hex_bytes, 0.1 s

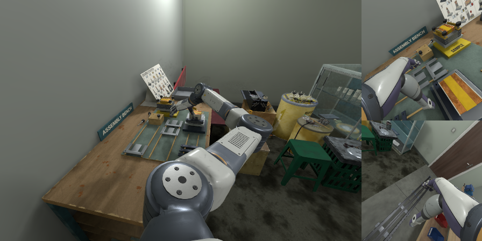R 570 282 -19, 0 100 0, 99 0 12, 96, tips 15 -12 123, 21 106 124, 4 106 125, -13 107 122, -28 104 102. L 15 438 769, 1 98 20, 95 6 -32, 96, tips 15 18 120, 21 -110 122, 4 -112 122, -13 -112 118, -28 -110 99. Base. Head 83 31. Camera 557, 0 52 85, 100 0 0

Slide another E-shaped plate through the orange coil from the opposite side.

80080080080080080000080080080080080080080080080080080080080080080077E745872800800800000800800800800800800800800800800800800800800800800800800800800
